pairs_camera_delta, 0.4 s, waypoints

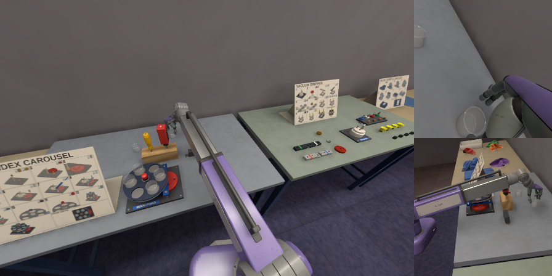R -243 -51 942, -1 74 67, -79 -41 45, 61, tips 15 10 122, 24 86 123, 6 85 123, -9 32 79, -18 32 70. Base. Camera 644, 0 -74 -67

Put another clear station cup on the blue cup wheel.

position x=+0 y=+13 z=+12 rotation rx=+0.2 ry=+0.0 rz=+0.0 grip=-4 thumb thumb_x=+0 thumb_y=+2 thumb_z=+0 index index_x=+0 index_y=-2 index_z=+0 middle middle_x=+0 middle_y=-1 middle_z=+0 ring ring_x=+0 ring_y=+0 ring_z=-1 little little_x=+0 little_y=+0 little_z=+1 | base forward=+0 left=+0 turn_left=+0.0
